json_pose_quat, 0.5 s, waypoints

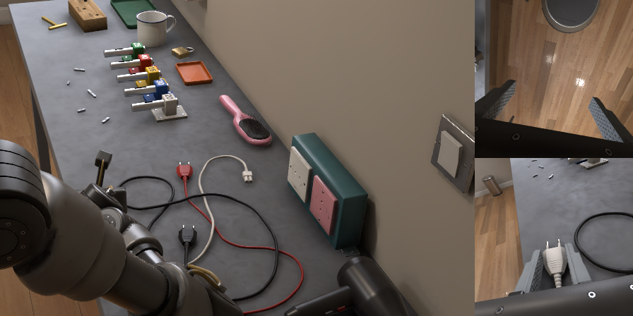R 602 -451 840, 85 -17 -49, -20 -98 0, 33. L 453 -61 1230, 0 0 -100, 0 100 0, 110. Camera -533 -264 1699, 76 -32 -56, -36 -93 5
{"right": {"position": [0.602, -0.451, 0.840], "rotation": [0.049, 0.860, -0.085, 0.501], "gripper": 0.033}, "left": {"position": [0.453, -0.061, 1.230], "rotation": [0.000, 0.000, -1.000, -0.001], "gripper": 0.110}}

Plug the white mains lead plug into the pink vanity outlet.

{"right": {"position": [0.572, -0.488, 0.901], "rotation": [0.007, 0.835, -0.213, 0.507], "gripper": 0.000}, "left": {"position": [0.453, -0.062, 1.230]}}
